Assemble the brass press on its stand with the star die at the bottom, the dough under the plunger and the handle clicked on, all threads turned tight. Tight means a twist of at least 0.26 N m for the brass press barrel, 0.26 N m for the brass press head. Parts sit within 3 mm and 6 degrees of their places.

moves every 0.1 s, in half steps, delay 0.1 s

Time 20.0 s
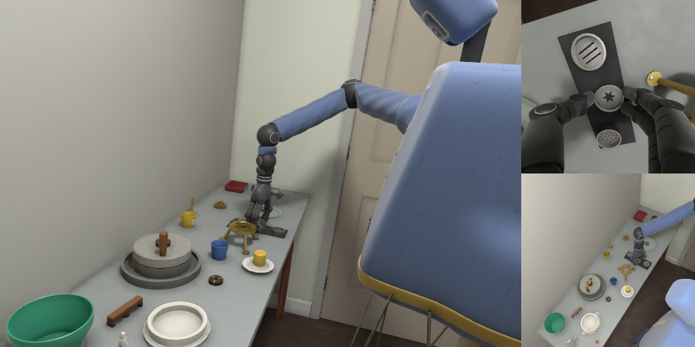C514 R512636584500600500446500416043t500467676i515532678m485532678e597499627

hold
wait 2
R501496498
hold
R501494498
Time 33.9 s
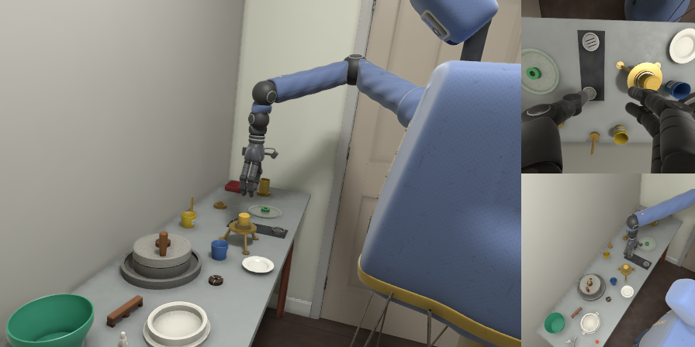C514 R502597578500600499475499403064t500456677i515542678m485542678e594475621

R515506604502448501500e543506512
R517508605502448501500
R515506604502450501500
R515506604502450501500
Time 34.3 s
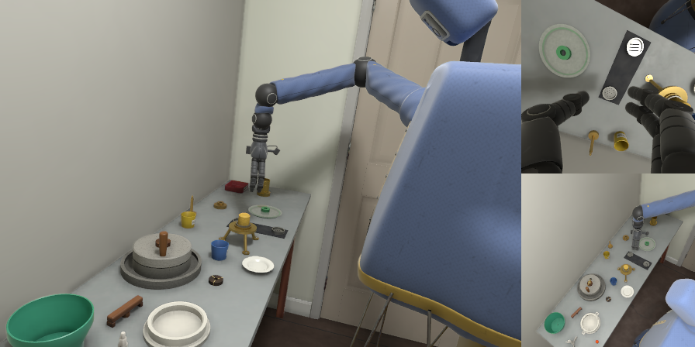C514 R506599604500600499517499402064t500456677i515542678m485542678e607477624

R515506604504450502500e522502505
R515506604504448502500
R516504602504448502500
R516506602503450499500e511530509
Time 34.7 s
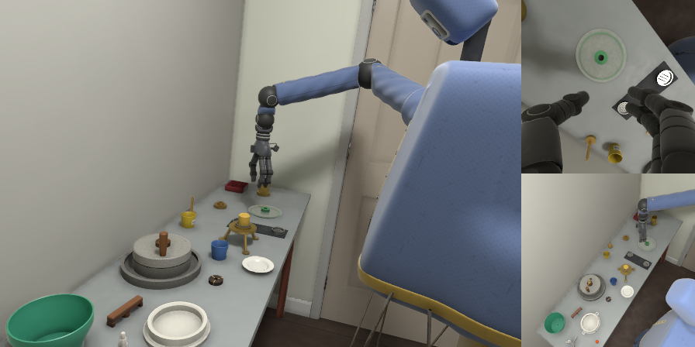C514 R509601627500600499553499415064t500456677i515542678m485542678e611477625

R515506604503450499500
R515510604502450501500
R515506604504448502500e496520505
R516504602502448501500e489530506
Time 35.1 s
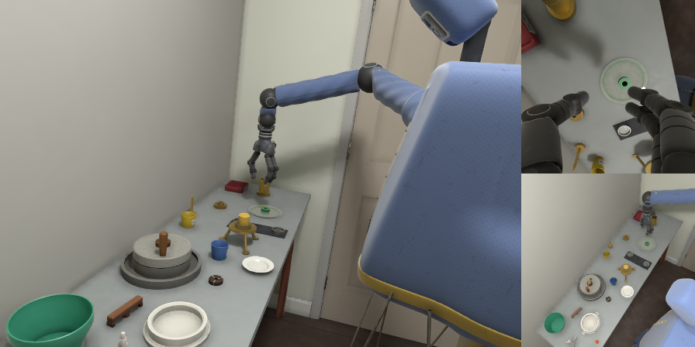C514 R512603647500600499577499436064t500456677i515542678m485542678e612481626

R516506602502450501500
R513506603504450502500e475526503
R513506603504454502500e469532502
R516506602502458501500
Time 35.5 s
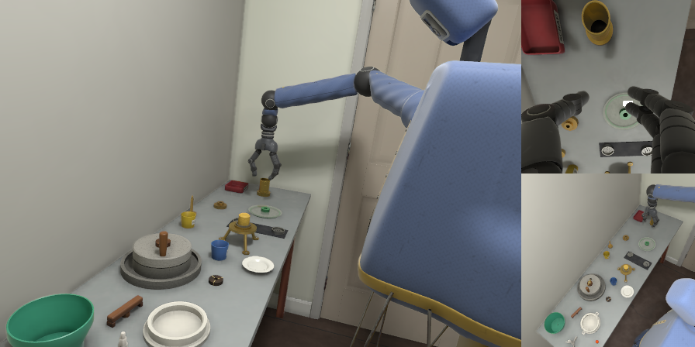C514 R515605673500600499596500473064t500456677i515542678m485542678e609487627

R516508600503468499500
R514506597504478500500e445540496
R510512580504488502500e449550498
R510520558502494501500
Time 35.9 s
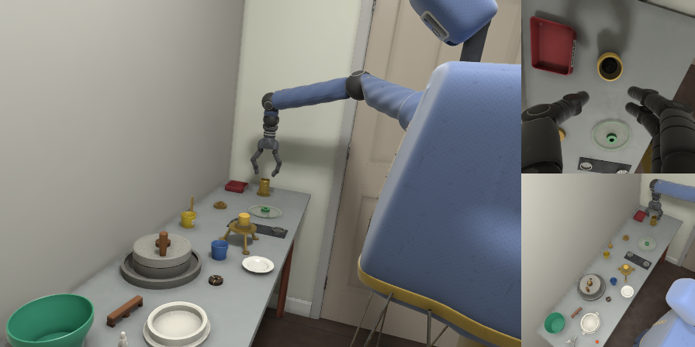C514 R518607692500600499600500493064t500456677i515542678m485542678e602491626

R504520532
R502516512
R500508500
hold
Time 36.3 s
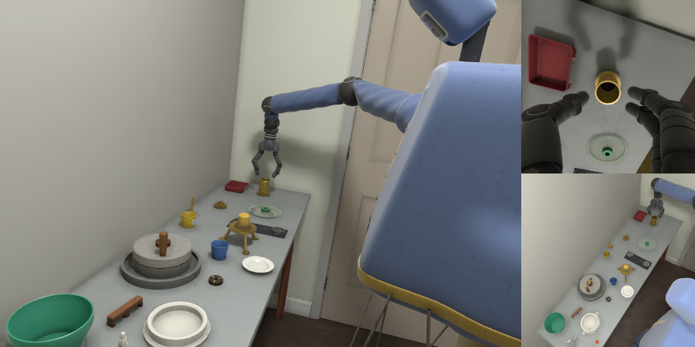C514 R520612701500600499600500496064t500456677i515542678m485542678e596496626

hold
hold
hold
hold
hold
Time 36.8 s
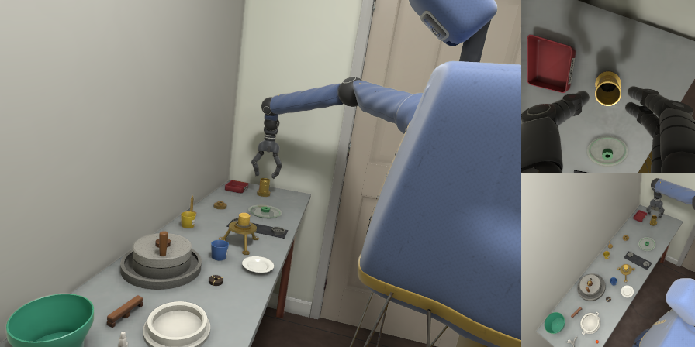C514 R519612701500600500600500496064t500456677i515542678m485542678e596496626

R500494494
hold
hold
hold
R502502496
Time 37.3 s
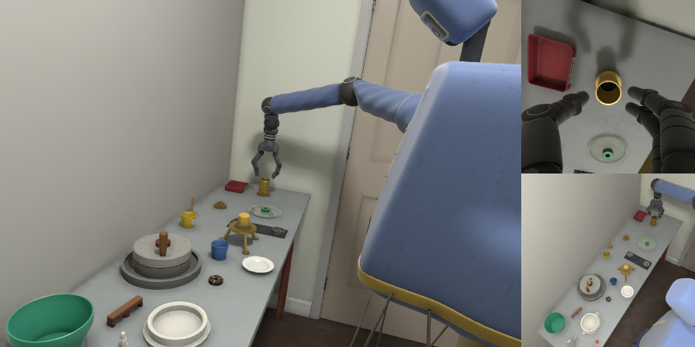C514 R519612701500600500600500496064t500456677i515542678m485542678e596496626

R502510496
R502522496
R500532496
R500532496
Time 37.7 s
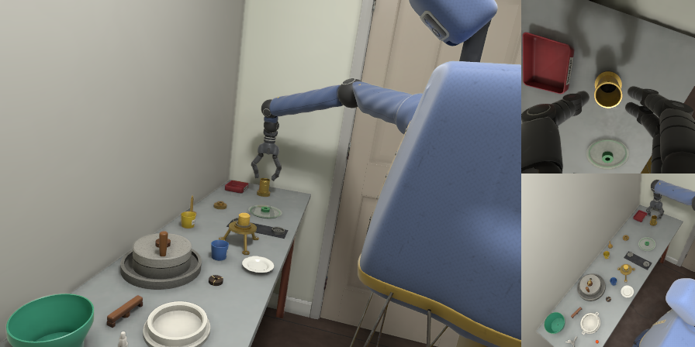C514 R519616701500600500600500496064t500456677i515542678m485542678e596498626

R502526496
R502516496e489534500
R502510496e491534501
Re487524499
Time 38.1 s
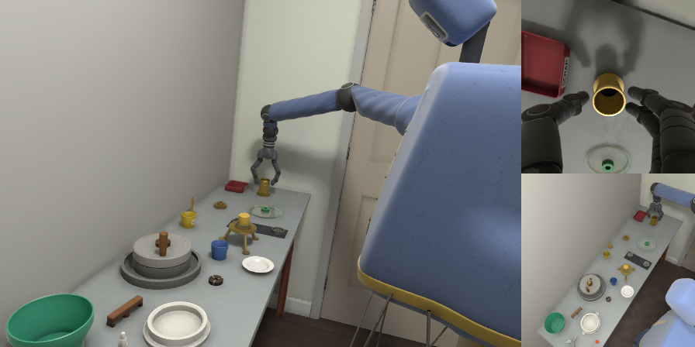C514 R519622701500600500600500496064t500456677i515542678m485542678e595502627

hold
hold
hold
R502496496t500505499i500495500m500495500
hold
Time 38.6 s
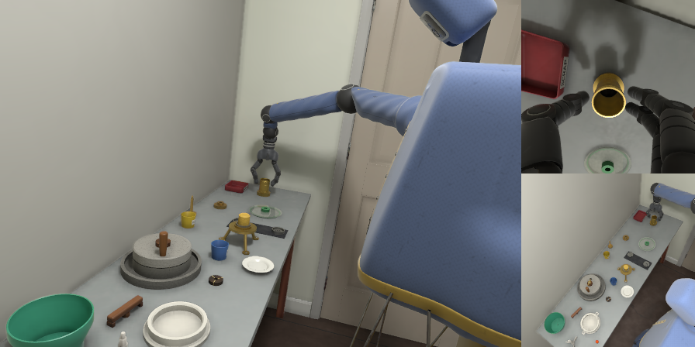C514 R519623701500600500600500496064t500456677i515542678m485542678e596504627

Rt500505500m500495500
Rt500504500i500495500m500495500
Rt500504500i500495500m500495500
Rt500505500m500495500
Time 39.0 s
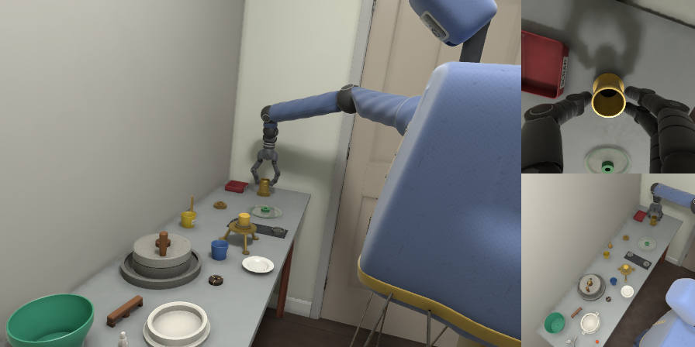C514 R519623701500600500600500496052t500462676i515537678m485536678e596504627

Rt500505500i500496500m500495500
Rt500499500i500496500m500495500
Rt500501500i500500501m500499500
Rt500512497i500492498m500492498
Rt500526492i500483495m500483495
